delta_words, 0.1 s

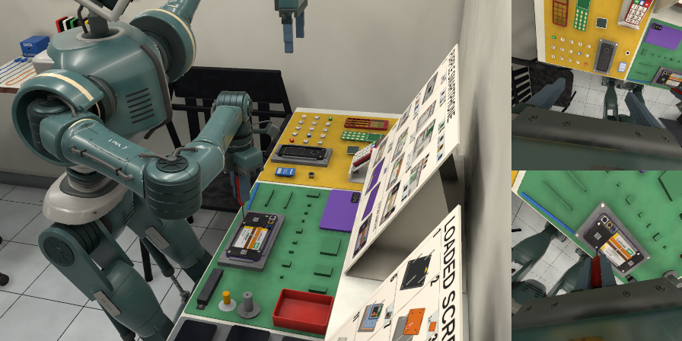R -75 661 1011, 0 100 0, 64 0 -77, 14. L 70 439 1368, 0 100 0, -29 0 -96, 110. Base. Camera 759, -3 51 86, 100 7 0

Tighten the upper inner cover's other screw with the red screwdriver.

R down 1 ccw 22 close 14 L right 0 B500500500
